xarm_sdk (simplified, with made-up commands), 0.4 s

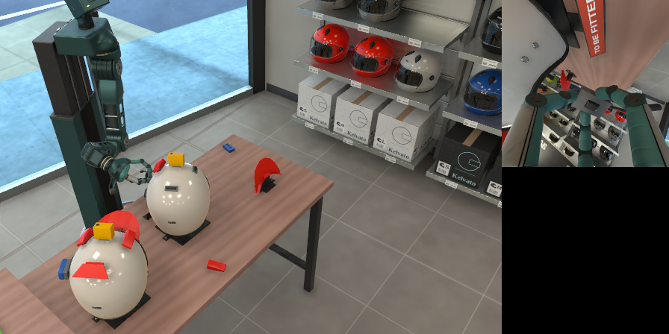R 299 -275 145, 77 36 -54, -46 88 -7, 33, tips 0 -22 150, 23 13 151, -23 13 151. Base. Camera 998 -1718 1424, -14 77 -62, 99 17 -1
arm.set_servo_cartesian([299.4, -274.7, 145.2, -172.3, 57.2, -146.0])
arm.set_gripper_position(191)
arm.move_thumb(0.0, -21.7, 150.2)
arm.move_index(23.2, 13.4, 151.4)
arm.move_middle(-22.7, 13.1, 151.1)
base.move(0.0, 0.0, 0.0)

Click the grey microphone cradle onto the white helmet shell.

arm.set_servo_cartesian([284.9, -371.9, 169.6, -170.6, 72.7, -151.6])
arm.set_gripper_position(107)
arm.move_thumb(0.0, -2.6, 140.3)
arm.move_index(-9.8, -2.6, 130.4)
arm.move_middle(10.4, -1.9, 131.1)
